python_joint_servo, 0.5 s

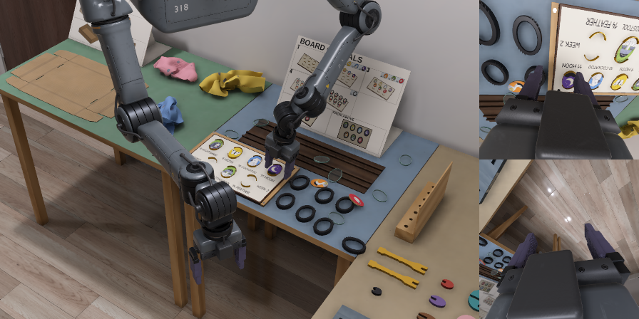R joints 19 -2 -7 78 1 -97 7, 537 -183 247, 0 0 -100, 0 -100 0, 94. L joints 1 49 -74 102 -30 -49 39, 102 207 72, -9 -6 -99, -89 -44 10, 62. Torso joints 772. Base. Camera 1437 -554 1361, -70 33 -63, 43 90 0
right.servo_j([0.324, -0.040, -0.123, 1.365, 0.012, -1.691, 0.117])
right.gripper.move(0.094)
left.servo_j([0.021, 0.849, -1.283, 1.788, -0.519, -0.853, 0.678])
left.gripper.move(0.062)
torso.move(0.772)
base.move(0.000, 0.000, 0.000)

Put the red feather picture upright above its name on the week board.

left.servo_j([0.183, 0.936, -1.140, 1.594, -0.830, -0.516, 0.623])
